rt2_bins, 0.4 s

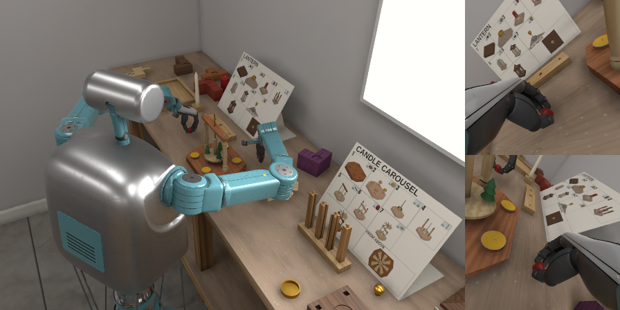R 629 -162 42, 0 0 -100, 86 51 0, 12, tips 16 34 124, 24 60 125, 6 61 125. L 646 214 42, 0 0 -100, -94 34 0, 13, tips 16 -32 125, 24 -59 125, 6 -60 126. Base. Camera -625 -818 1084, 68 43 -59, 54 -84 0

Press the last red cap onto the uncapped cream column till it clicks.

0 107 140 174 129 129 128 254 128 128 128 128 128 128 128 128 128 117 107 174 128 128 128 254 128 128 128 128 128 128 128 128 128 128 128 128
